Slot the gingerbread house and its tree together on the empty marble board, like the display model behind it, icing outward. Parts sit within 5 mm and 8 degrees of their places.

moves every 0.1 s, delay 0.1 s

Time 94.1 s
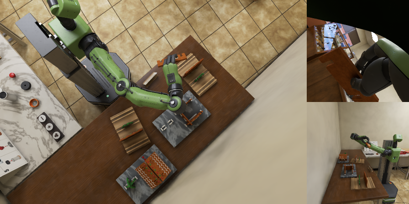C581 R527742331526563573457439567003t518543622i522562623m505559621r488570622e473760306

R480476480505505501500
R485481485504504501500
R489486490503503500500
R494493495
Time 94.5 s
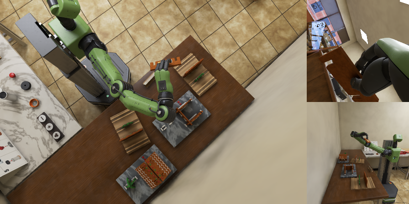C581 R519732324531557576463434565003t518543622i522562623m505559621r488570622e467758303

hold
hold
hold
hold
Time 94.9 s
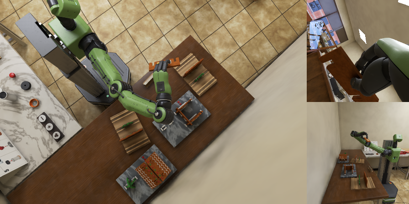C581 R518731323532557576463434565003t518543622i522562623m505559621r488570622e466758303

hold
B506500503
B517500507
B530500511
B541501515
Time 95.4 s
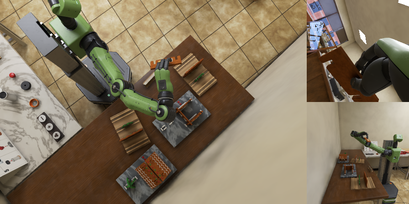C581 R523731328531556577462433564003t518543622i522562623m505559621r488570622e472758308

B551501520
B559501522
B564501523
B566502525
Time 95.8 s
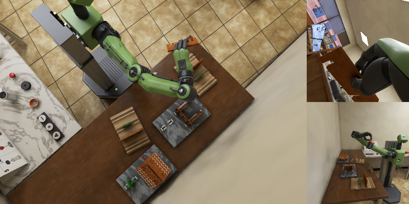C581 R542731350526557578459434562003t518543622i522562623m505559621r488570622e488758323

B567502525
B565501523
B560501521
R498499499 B553501520
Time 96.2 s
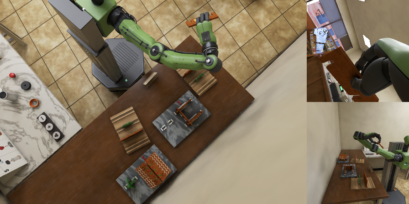C581 R567731384520557580454434559003t518543622i522562623m505559621r488570622e519758356

B545501517
R498499498 B535501512
B522500508
B509500502
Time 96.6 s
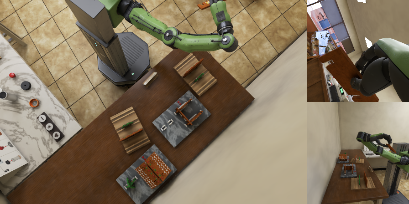C581 R579731402517557580452434557003t518543622i522562623m505559621r488570622e531758372

B502500496
R497498497 B499500486
B500500474
R500500500 B500500463
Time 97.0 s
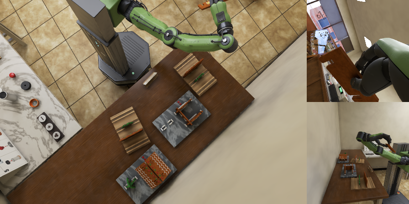C581 R577731396520557580454434559003t518543622i522562623m505559621r488570622e529758368

B500500454
R499499498 B500500445
B500500436
B500500429
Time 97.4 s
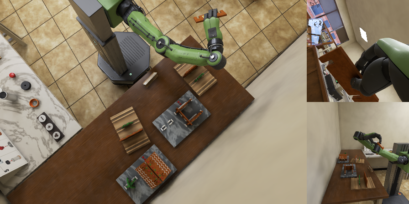C581 R568731374532557576463434565003t518543622i522562623m505559621r488570622e517758355

R499499500500500500500 B500500424
R499499499 B500500421
B500500419
B500500418
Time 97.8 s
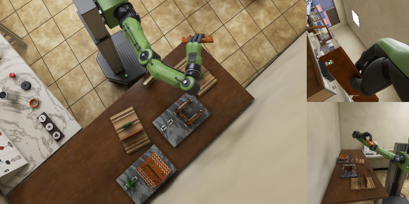C581 R550731345549557567479433572003t518543622i522562623m505559621r488570622e495758338

B500500418
B500500421
B500500425
B500500431
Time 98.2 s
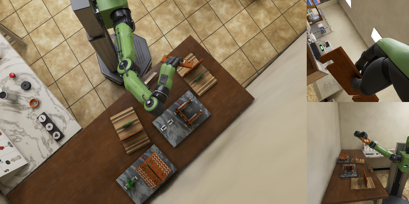C581 R528731323561556555494433574003t518543622i522562623m505559621r488570622e476758329

B500500437
R501500501 B500500445
B500500455
B500500466
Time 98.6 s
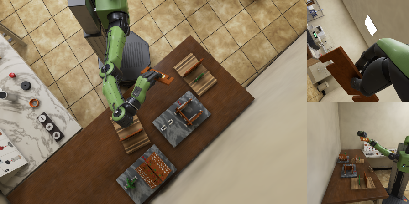C581 R503731308571556543509433574003t518543622i522562623m505559621r488570622e450758323

B500500476
R502500502 B500500487
hold
hold
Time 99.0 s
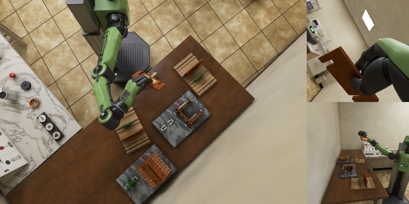C581 R497731305572557539512434574003t518543622i522562623m505559621r488570622e445758322

hold
hold
hold
R507504500499500501500
R515510499498500503500
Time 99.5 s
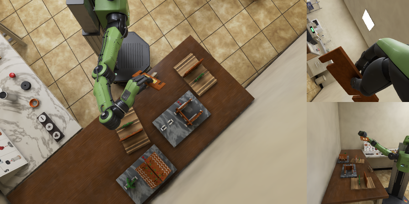C581 R498731305572557539512434574003t518543622i522562623m505559621r488570622e445758322

R524515498497500504500
R529518497496501505500
R536522496496502507500
R541525496495504509500
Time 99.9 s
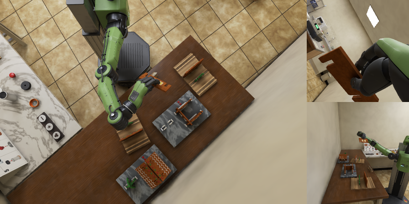C581 R508738304568563536517438577003t518543622i522562623m505559621r488570622e452757322

R544527496494505510500
R545527495493506510500
R545528495493507510500
R544529495492508511500
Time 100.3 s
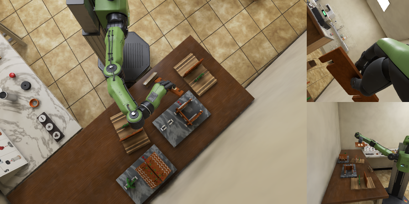C581 R527750302561575525531448580003t518543622i522562623m505559621r488570622e462755323

R543530495491508511500
R543531495491508510500
R542533495491508509500
R540535494490507510500
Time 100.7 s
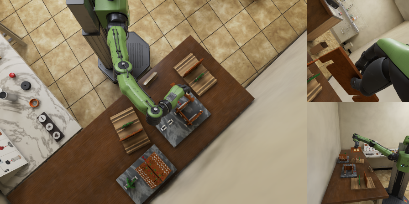C581 R544764299550586509546464581003t518543622i522562623m505559621r488570622e473754326

R538537495489507509500
R537538496490506509500
R535540496490506508500
R532541495490505508500
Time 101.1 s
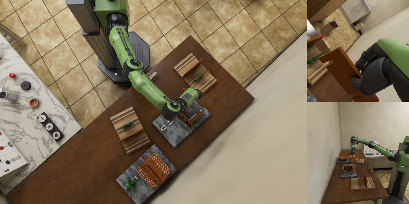C581 R560780296537593492558484580003t518543622i522562623m505559621r488570622e485755329

R527544496491504507500
R521542496492503505500
R512537496495502503500
R504532496
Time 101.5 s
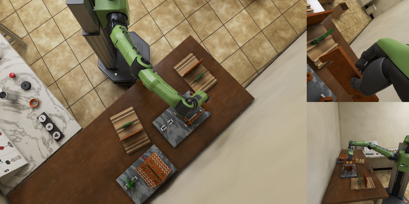C581 R570799294527594479563499578003t518543622i522562623m505559621r488570622e492759331

R499525497500500500500
R497518497
R497509498
hold
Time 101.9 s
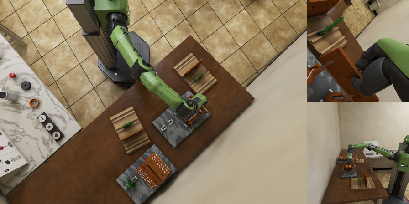C581 R570809292527594479563500578003t518543622i522562623m505559621r488570622e491762329

R500499501
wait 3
R499499500
hold
hold
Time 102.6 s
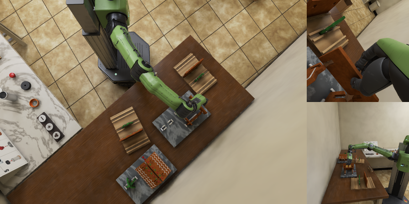C581 R569809292527594479563500578003t518543622i522562623m505559621r488570622e491762329

hold
R500500500499500501500
R499500500499500503500
R500501500499499503500
R500502500498499503500
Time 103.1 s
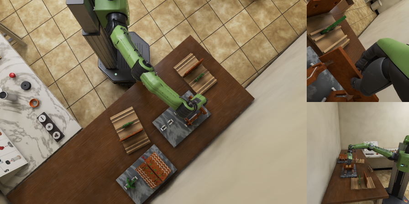C581 R569809292524594478562502578003t518543622i522562623m505559621r488570622e492762330

R500503500
R500505500499500502500
R499507500
R500508501500500501500
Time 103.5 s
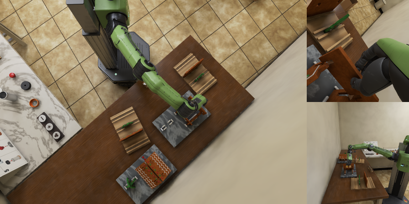C581 R569811292522595476562505578003t518543622i522562623m505559621r488570622e494763330

R500511501
R500513500
R500517500
R500519500
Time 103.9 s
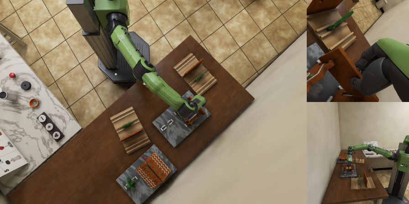C581 R569817292522595477562505578003t518543622i522562623m505559621r488570622e493765329

R499518500
R500516500
R500515501500500499500
R500515501
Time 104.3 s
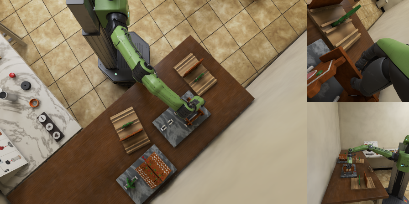C581 R569823292522595476562506578003t518543622i522562623m505559621r488570622e492766328

R500515500
R500515500499500500500e499506498
R500512500
R500508501
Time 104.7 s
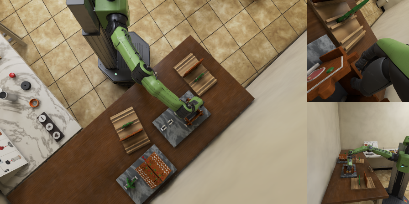C581 R569830292522594475562506578003t518543622i522562623m505559621r488570622e491768327

R499506501
hold
hold
hold
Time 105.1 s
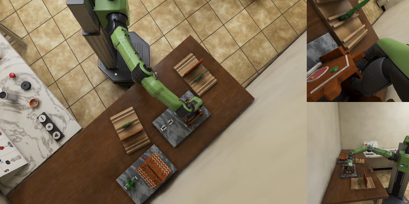C581 R569832292522594475562506578003t518543622i522562623m505559621r488570622e491769327

Rt498497500i500503499m500504499
Rt498495500i499503499m501504499
Rt498493500i499504499
Ri499503499m501504499
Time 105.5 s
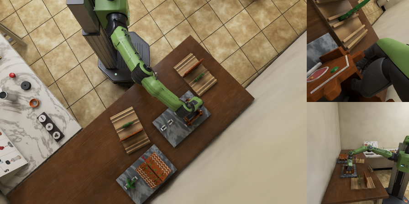C581 R569832292522594475562506578010t516538622i522565622m505562620r488570622e491769327

R500500500500500500500t499496501i500506501m500505501
Rt498497502i500506502m499506503
Rt498496502i500502501m499502502
Ri500501501m499500502
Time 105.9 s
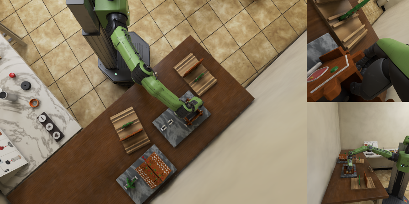C581 R569832292522594475562506578022t514533624i522570624m505568622r488570622e491769327

Rt499498501m499499501
hold
Rt500499500i499501501m500501501
Rm500501502
R500498501
R498491502502499501500i500501500m500501501
R497481503503498501500
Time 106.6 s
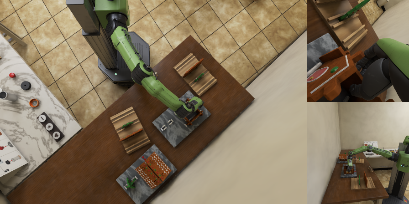C581 R569831292522595476562505578025t514531624i521572625m504568625r488570622e491769327

R496473504503498501500
R496469505503497501500
R498466508501495501500
R501466511499491500500
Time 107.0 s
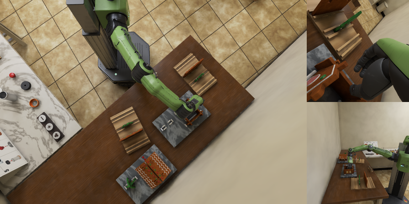C581 R567820294522596481559503581025t514531624i521573625m504569625r488570622e491766328

R504471514496488498500
R507478516494485497500
R507484517493483496500
R506489518494483496500
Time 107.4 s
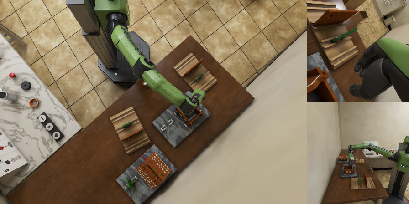C581 R570808301530593479540508591025t514531624i521573625m504569625r488570622e494760332

R504492518495483497500
R501494519496482498500
R498496519498482498500
R495499519500483498500
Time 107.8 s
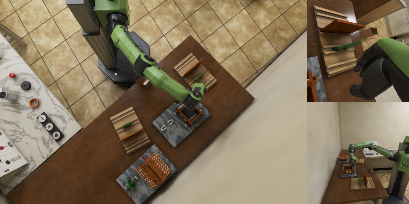C581 R571805309538591482516512598025t514531624i521573625m504569625r488570622e495757334

R491500516502486500500
R489501514503488501500
R490501511503491501500
R491501508503494501500
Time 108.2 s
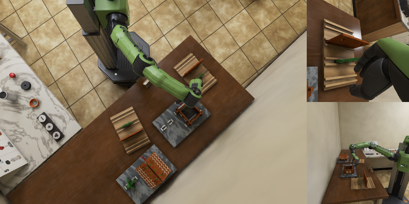C581 R567805315541591492498509600025t514531624i521573625m504569625r488570622e493756334

R494500504502497501500
hold
hold
hold
B500500504
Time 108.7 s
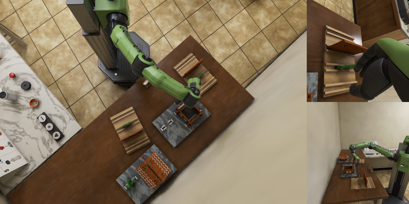C581 R566806316540591495495508600025t514531624i521573625m504569625r488570622e492756333

B500500517
B500500530
R502500502 B500500532
B500500520
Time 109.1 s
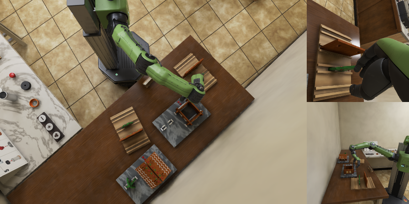C581 R574806325540591498489508599025t514531624i521573625m504569625r488570622e500756337

R499500500
hold
hold
hold
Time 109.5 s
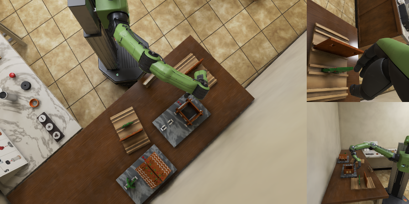C581 R575806327540591498487508599025t514531624i521573625m504569625r488570622e501756338

hold
R498501504500497500500t501494500i500497500
R496501507501493500500
R494501511501490500500
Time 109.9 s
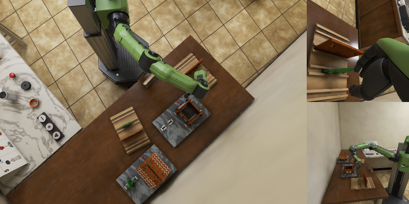C581 R574806328540591500483507598028t515527624i521571625m504569625r488570622e501756338

R493499515501487499500
R492497518501484499500
R490495520501482499500
R489494521501481500500
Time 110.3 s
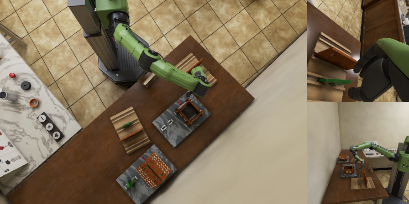C581 R572805334541591509465507594030t515525624i521570625m504569625r488570622e501755339

R489493521502481499500
R489494521502481499500
R489496521502481499500
R490500521502481500500
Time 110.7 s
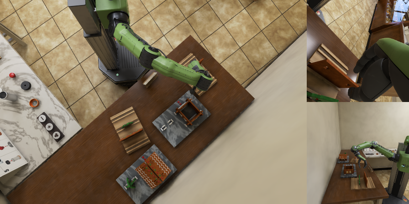C581 R567803343538590522441505580030t515525624i521570625m504569625r488570622e501752342

R491506519503483500500
R496519514503488500500
R500528509502494500500
R503528505500498500500
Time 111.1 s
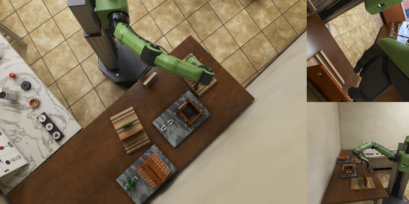C581 R564809351532589533425503566030t515525624i521570625m504569625r488570622e504752344

R503521503
R502511502499500500500
hold
hold
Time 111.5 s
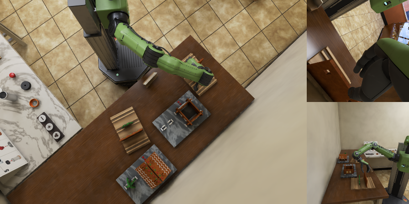C581 R565815352532589532425503566030t515525624i521570625m504569625r488570622e506753344

hold
R502507502498500502500
R505516505495500504500
R507523507494500505500
R508525507493500505500
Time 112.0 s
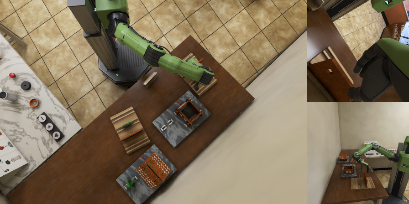C581 R566820353529592528424503565030t515525624i521570625m504569625r488570622e510755347

R506522506494501504500
R505517505495501502500
R503510503497500501500
hold
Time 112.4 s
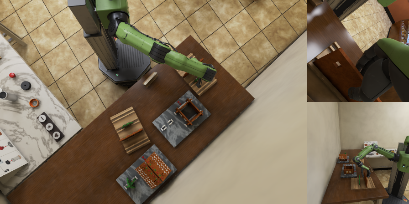C581 R569828355524595521425505566030t515525624i521570625m504569625r488570622e515757351

hold
hold
Rt500505501i501497500m499496500
Rt502513498i501493498m500493497
Rt502514497i501493498m500493497
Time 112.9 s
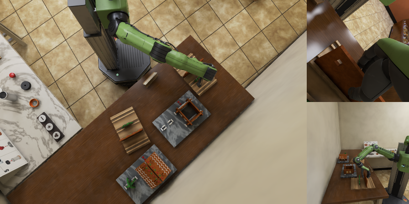C581 R569829355524595520425505565026t515527625i521568625m504567625r488570622e515757351

Rt502515496i500493498m500493497
Rt502512497i500493498m500493497
Rt501510498i500493498m500493497
Rt501511497i500493497m501493496
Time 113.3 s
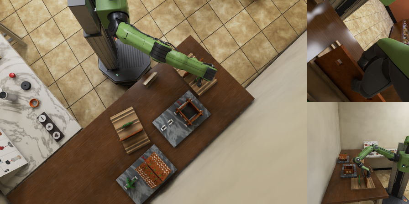C581 R569829355524595520425505565004t517541622i522561623m504559622r488570622e515757351

Rt501513495
Rt500514495
Ri499493498
Rm500494497
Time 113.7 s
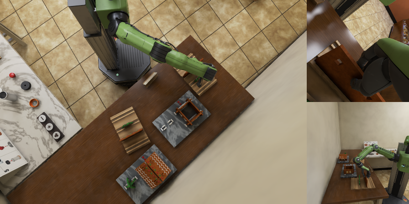C581 R569829355524595520425505565003t517542622i522561623m505559621r488570622e515757351

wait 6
R500494501
R500486501
R500478501
R499472500500501500500
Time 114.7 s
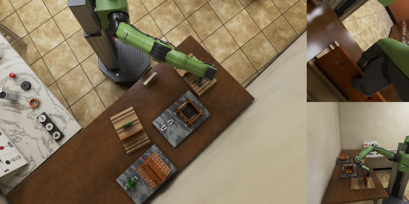C581 R569825355524595520424505565003t517542622i522561623m504558621r488570622e514755352

R499466496500503499500
R498462492501506498500
R496460486503511496500
R495461481504514494500
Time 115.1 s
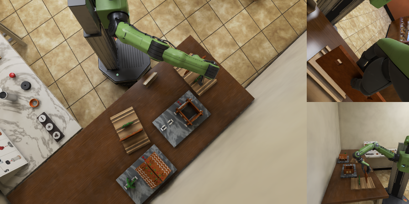C581 R569813354526595520428506569003t517542622i522561623m504558621r488570622e511751351

R494467478505515494500
R494474478506515495500
R494480479507516496500
R494484479508516496500
